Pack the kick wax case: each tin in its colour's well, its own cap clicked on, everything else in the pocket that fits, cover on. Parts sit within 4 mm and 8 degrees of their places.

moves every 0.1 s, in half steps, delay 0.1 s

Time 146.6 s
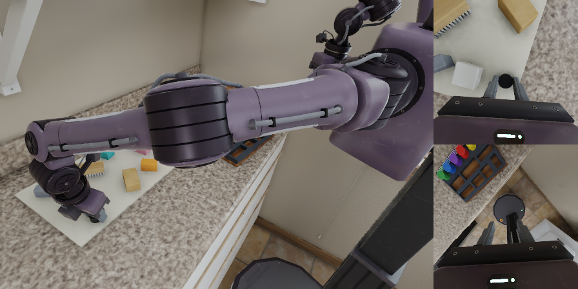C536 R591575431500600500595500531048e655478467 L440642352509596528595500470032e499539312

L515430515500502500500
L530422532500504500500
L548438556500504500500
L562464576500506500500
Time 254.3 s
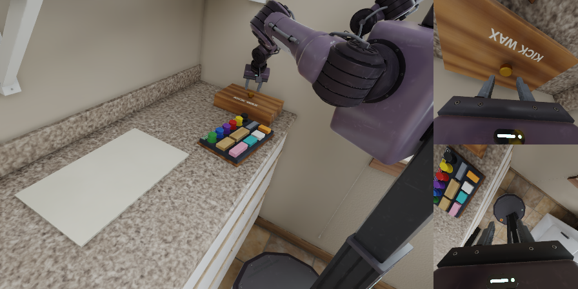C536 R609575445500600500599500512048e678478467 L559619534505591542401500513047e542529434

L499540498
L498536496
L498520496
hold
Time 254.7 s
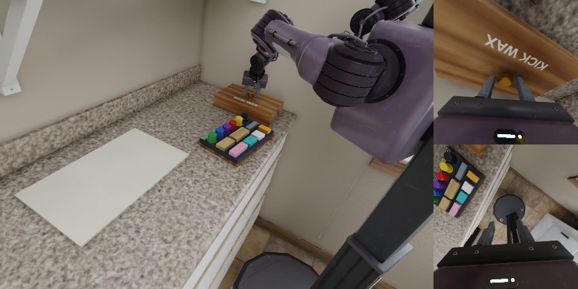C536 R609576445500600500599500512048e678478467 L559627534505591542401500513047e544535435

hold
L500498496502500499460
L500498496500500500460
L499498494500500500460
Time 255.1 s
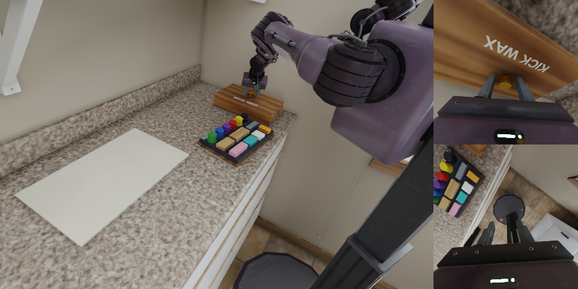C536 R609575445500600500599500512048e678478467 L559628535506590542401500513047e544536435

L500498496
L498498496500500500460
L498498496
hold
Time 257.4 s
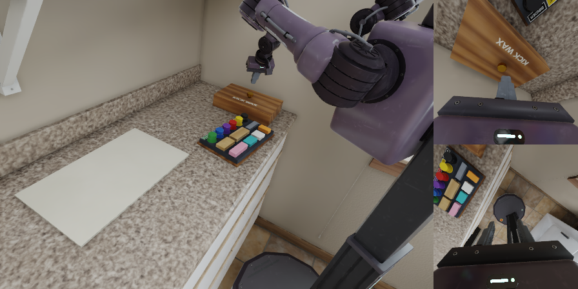C536 R609575445500600500599500512048e678478467 L556606524496590542400500491000e532519428

L509534543500532500540
L511550546500536500540
L509548529500524500537
L504536507
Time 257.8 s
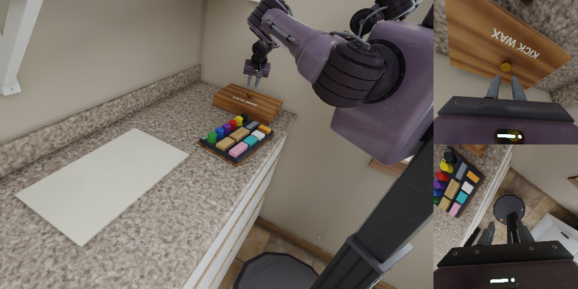C536 R609576445500600500599500512048e678478467 L558615534506591541401500514032e539526433

L500520496
hold
hold
hold
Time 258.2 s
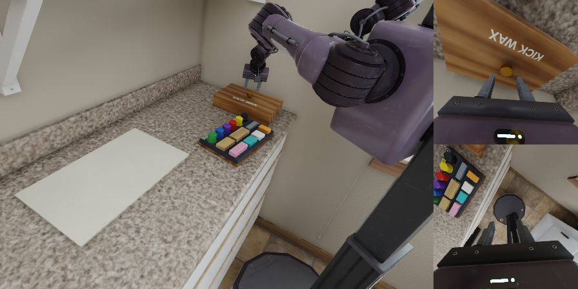C536 R609575445500600500599500512048e679478467 L558618534506591542401500515047e541530434

hold
L501500497
hold
hold
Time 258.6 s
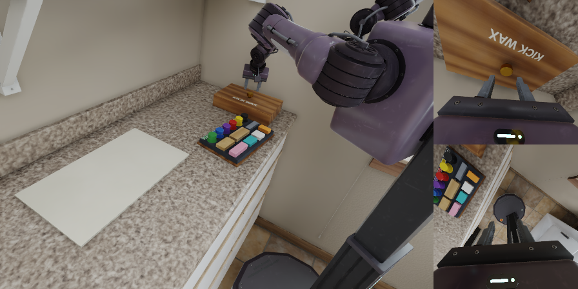C536 R609576445500600500599500512048e678478467 L558619534506591542401500515047e541530434

hold
hold
L499518498
L499536498
L499540498
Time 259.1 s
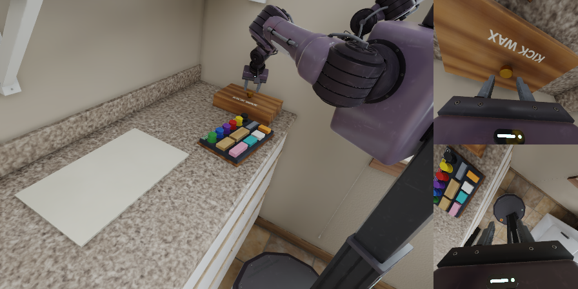C536 R609575445500600500599500512048e678478467 L558622534507591542401500515047e542532434

L498534496
L500520496
hold
hold
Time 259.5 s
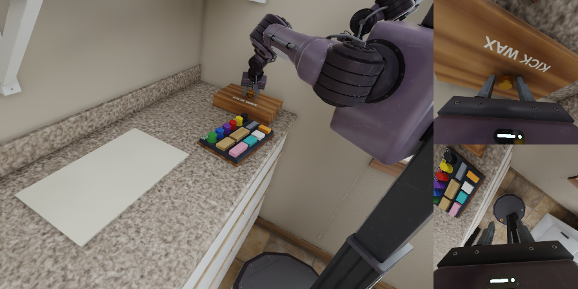C536 R609576445500600500599500512048e678478467 L558628535507591542401500515047e543537435

L499496494500500500460
L500498496500500500460
L498498496500500500460
hold
hold
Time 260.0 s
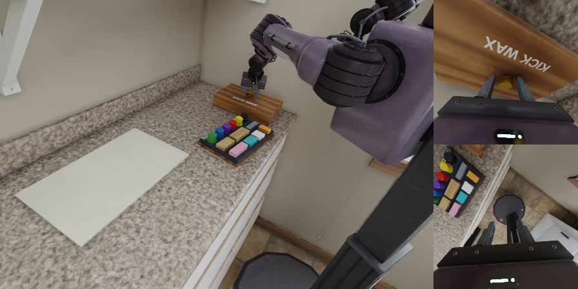C536 R609575445500600500599500512048e679478467 L558628535507591541401500515047e543537435

L500498496500500500468
hold
hold
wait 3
L500478496
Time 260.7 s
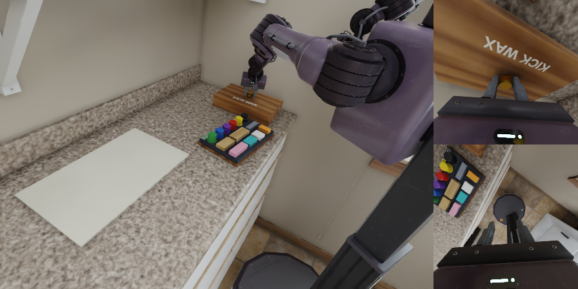C536 R609575445500600500599500512048e678478467 L558628535507591541401500515031e543537435

L500454496
L498430496
L499418489502498499500
L497418477502486499500
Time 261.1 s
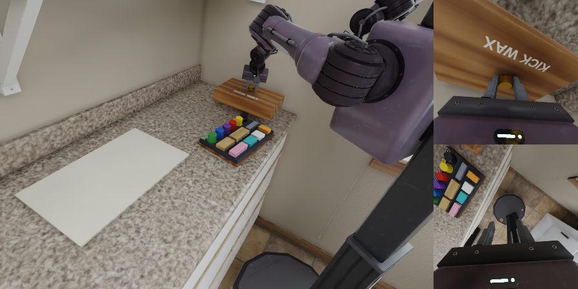C536 R609576445500600500599500512048e679478467 L558617535506591541401500515031e542531434

L490432460500476500500
L486458447500470500500
L484480439500464500500
L484494436500462500500
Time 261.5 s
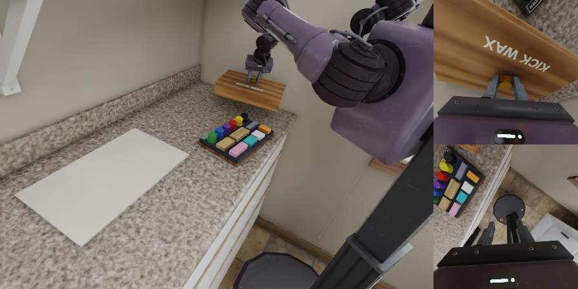C536 R609575445500600500599500512048e679478467 L556606526498591542400500495031e534521429

L484496436500464500500e474488480
L484498434500464500500e476488481
L484498431500464500500
L485498433500464500500
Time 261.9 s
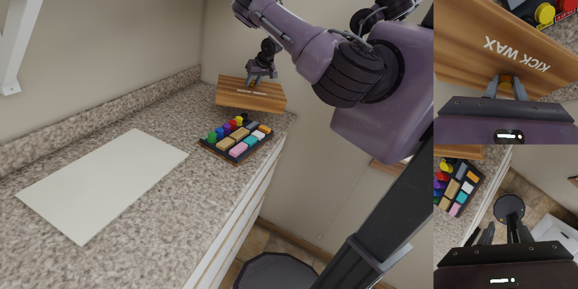C536 R609575445500600500599500512048e679478467 L552605512485590540406500466031e527518424

L484498431500462500500
L485498433499462498500
L485498433500464500500
L485498433500464500500e494490492
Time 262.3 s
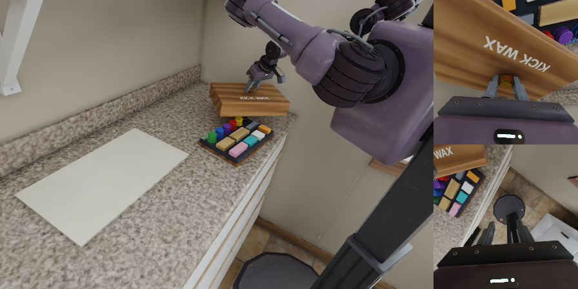C536 R609575445500600500599500512048e679478467 L548606497475591534420501440031e522517421

L487498432500464500500e503474494
L486498430498464501500e510462493
L487498432498464501500e515460494
L487498432500464500500e517458493
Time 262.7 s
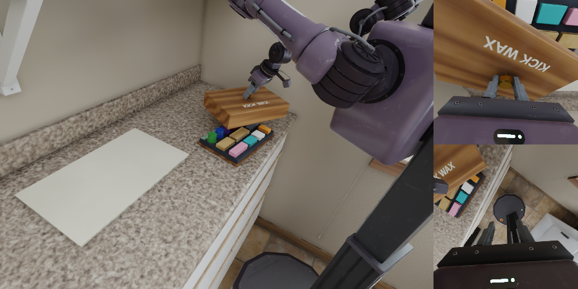C536 R609576445500600500599500512048e678478467 L545606483466590525441500420031e522512418

L486500430500464500500e514462493
L487504428500464500500e510474493
L487510428500468500500e507478492
L489518445500482500500e502490495
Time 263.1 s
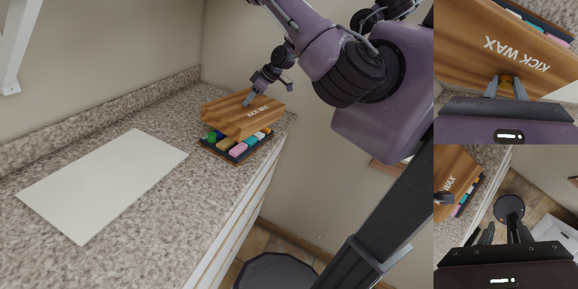C536 R609576445500600500599500512048e678478467 L542607467460590515466501406031e524504416

L494526463e496508500
L496534479e495520507
L499534494498500501500e501524515
L502530499
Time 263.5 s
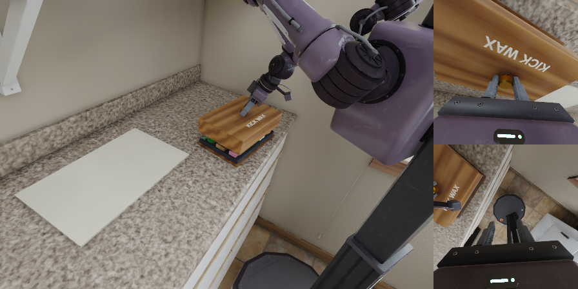C536 R609575445500600500599500512048e678478467 L540614461459590513470501404031e524504416

L504526498500500500500e495528512
L503514496
L501502497
hold
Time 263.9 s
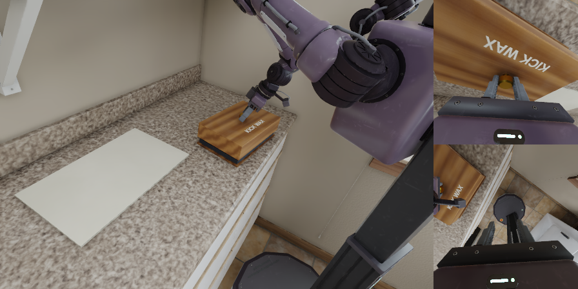C536 R609575445500600500599500512048e678478467 L540619461459591512471500404031e523509419

hold
hold
L501498497
hold
L501498497
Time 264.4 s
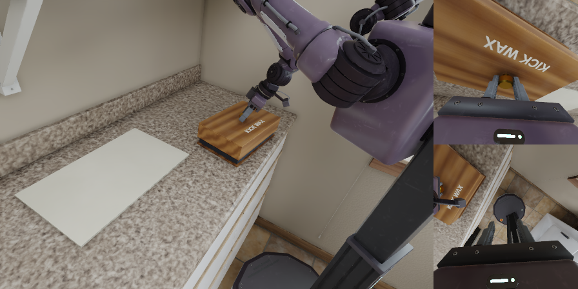C536 R609576445500600500599500512048e678478467 L540619461459591512470500404031e523509419

L501502497
L502506499
L502508499
L501506497
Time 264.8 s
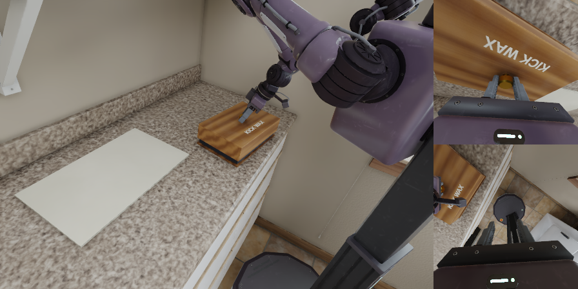C536 R609575445500600500599500512048e678478467 L540621461459591512471500404031e523510419

L501506497
L501506497
L501506497
L503506496
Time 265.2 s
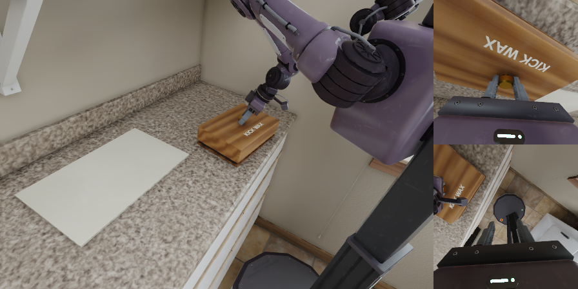C536 R609575445500600500599500512048e678478467 L540623461459591512471500404031e523512420

L503508496
L502508499
L502506499
L501504497
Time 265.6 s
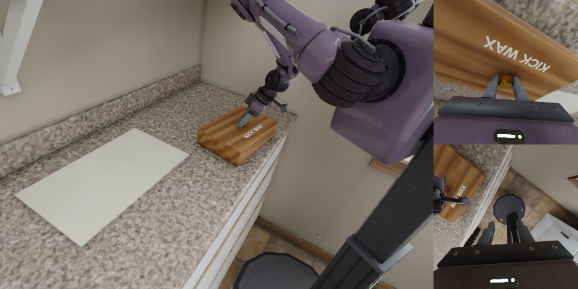C536 R609575445500600500599500512048e678478467 L540625461459591512470500404031e524513421

hold
hold
hold
L501500497500500500515
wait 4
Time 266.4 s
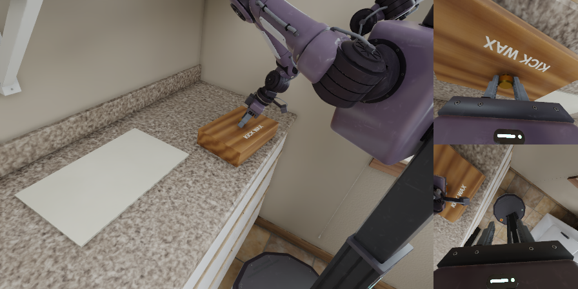C536 R609575445500600500599500512048e678478467 L540626461460591513470500404034e524514421

hold
L499492498
L499478498
L503458494500498500507
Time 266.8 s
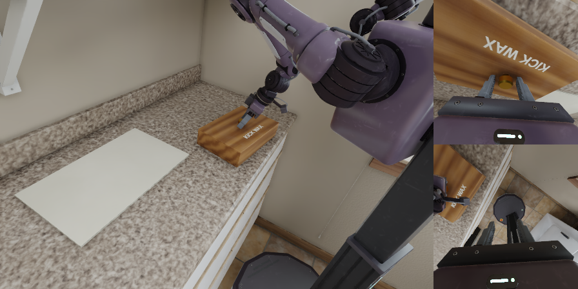C536 R609576445500600500599500512048e678478467 L540626461460591512470500404046e524514421

L508440489
L517436480501500502519e504458482
L531444468e520448487
L535456464500500500524e524452490
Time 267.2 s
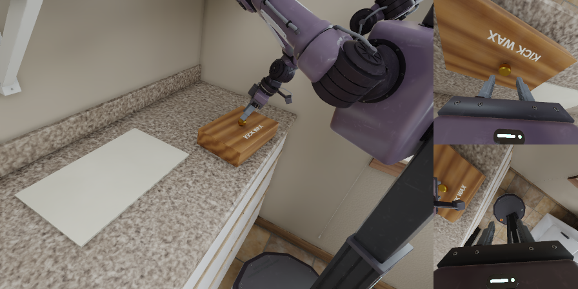C536 R609576445500600500599500512048e678478467 L542614459459590513471500404046e523506417

L530472471e521464493
L518486482e517476498
Le509490500
hold
